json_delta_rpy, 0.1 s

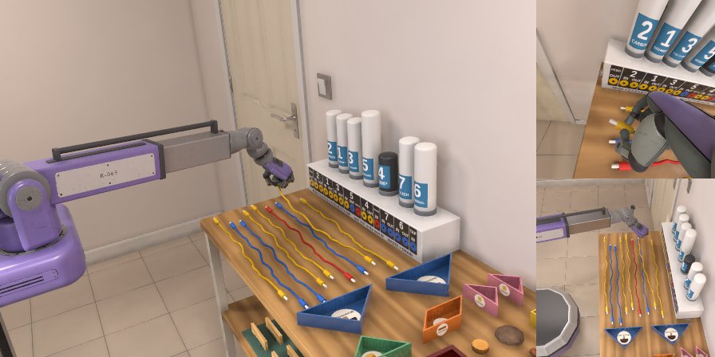R 805 206 69, -5 33 -94, 89 -42 -20, 0, tips 18 37 105, 19 58 104, 7 32 69, -8 28 62, -17 31 55. Base. Camera 124 -1255 767, 37 85 -38, 89 -44 -11

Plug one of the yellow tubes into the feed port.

{"arm": {"position": {"x": -10.1, "y": -4.9, "z": 2.9}, "rotation": {"roll": 0.0, "pitch": -0.1, "yaw": -5.8}, "thumb": {"thumb_x": 0.5, "thumb_y": 2.4, "thumb_z": -2.7}, "index": {"index_x": 0.6, "index_y": -2.0, "index_z": -2.6}}}
